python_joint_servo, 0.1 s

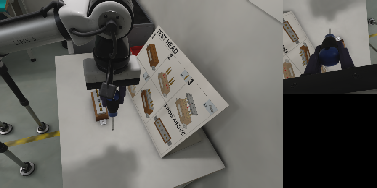R joints 66 108 -78 66 102 -108 -99, 751 -316 262, 1 -1 -100, -98 -20 -1, 31. Torso joints 617. Camera 764 -583 617, 13 63 -77, 99 -5 13
arm.servo_j([1.160, 1.885, -1.356, 1.147, 1.773, -1.880, -1.724])
arm.gripper.move(0.031)
torso.move(0.617)

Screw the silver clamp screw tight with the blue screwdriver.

arm.servo_j([1.213, 1.873, -1.296, 1.365, 1.817, -1.889, -1.974])
arm.gripper.move(0.022)
